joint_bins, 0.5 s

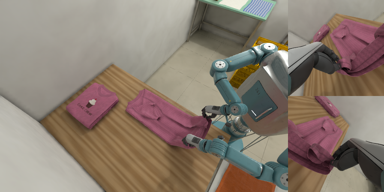R joints 84 -3 -95 94 53 -115 136, 425 20 961, 0 -1 -100, 72 -69 1, 1, tips 16 40 122, 20 56 124, 4 56 124. L joints 63 36 -53 81 68 -64 -11, 588 184 959, 0 0 -100, -72 69 0, 0, tips 17 -40 123, 22 -55 125, 4 -55 124. Torso joints 341. Base. Camera 885 414 1864, -6 -55 -83, -99 11 0

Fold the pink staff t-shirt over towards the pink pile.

128 128 129 130 127 128 129 0 128 128 128 128 128 128 128 128 128 127 129 128 129 128 128 128 0 128 128 128 128 128 128 128 128 128 128 192 67 128
